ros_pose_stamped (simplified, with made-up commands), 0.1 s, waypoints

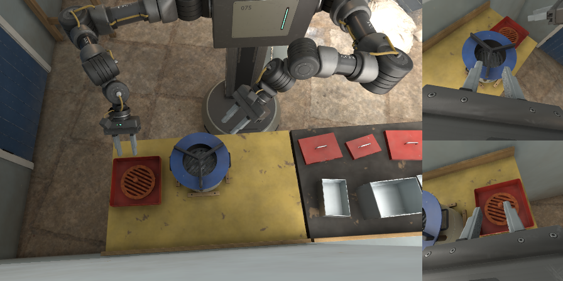R 565 -486 199, 73 1 -68, 2 -100 0, 40. L 521 -134 293, 41 -65 -64, -85 -53 0, 38. Base. Camera 860 -179 1065, -35 -2 -94, 3 100 -3
right_pose: {position: {x: 0.5650, y: -0.4859, z: 0.1986}, orientation: {x: -0.918, y: -0.008, z: -0.397, w: 0.003}}
right_gripper: {position: 0.0404}
left_pose: {position: {x: 0.5212, y: -0.1343, z: 0.2931}, orientation: {x: 0.792, y: -0.440, z: 0.371, w: 0.203}}
left_gripper: {position: 0.0379}
base: {forward: 0.0000, left: 0.0000, turn_left: 0.000}

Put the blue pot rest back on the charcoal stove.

right_pose: {position: {x: 0.5650, y: -0.4854, z: 0.1984}, orientation: {x: -0.918, y: -0.008, z: -0.397, w: 0.003}}
left_pose: {position: {x: 0.5212, y: -0.1343, z: 0.2949}, orientation: {x: 0.791, y: -0.439, z: 0.375, w: 0.204}}
base: {forward: -0.0002, left: 0.0000, turn_left: -0.001}
